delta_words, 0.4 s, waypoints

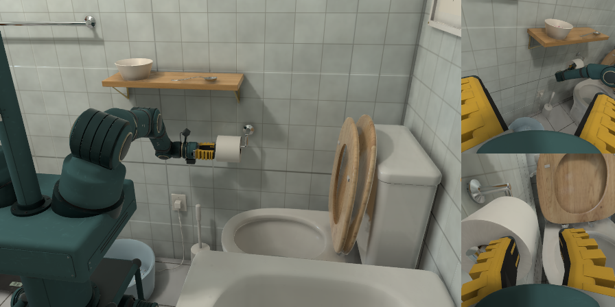R -80 635 1409, 100 4 -4, -4 0 -100, 46. L -778 242 1154, 64 21 74, 75 0 -66, 87. Camera 1327, 0 42 91, 100 1 0

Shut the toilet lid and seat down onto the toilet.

R left 11 up 10 near 37 close 2 L right 0 open 1
